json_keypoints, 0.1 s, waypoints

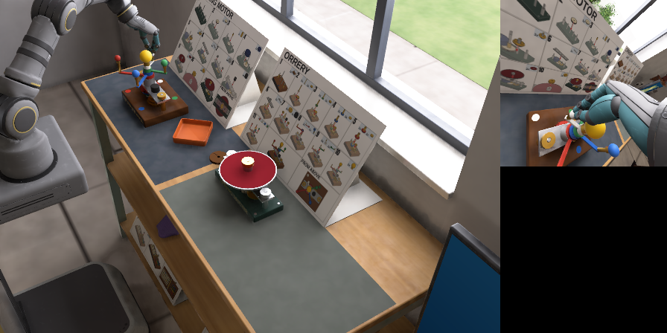R 519 263 170, 1 0 -100, 67 -74 0, 0, tips 13 36 104, 20 41 105, 6 42 105. Base. Camera 2 -1208 1043, 38 64 -66, 86 -51 0
{"arm": {"points": [518.4, 262.0, 290.4, 512.5, 270.0, 170.4, 525.9, 255.1, 170.4], "thumb": [12.6, 35.7, 104.3], "index": [19.7, 41.2, 105.3], "middle": [5.5, 42.0, 104.7]}, "base": [0.0, 0.0, 0.000]}

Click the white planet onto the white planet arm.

{"arm": {"points": [518.9, 262.7, 280.4, 512.4, 269.9, 160.4, 526.0, 255.2, 160.5], "thumb": [13.6, 42.7, 102.3], "index": [18.3, 36.9, 103.8], "middle": [5.2, 38.6, 103.3]}, "base": [0.2, -0.5, 0.000]}
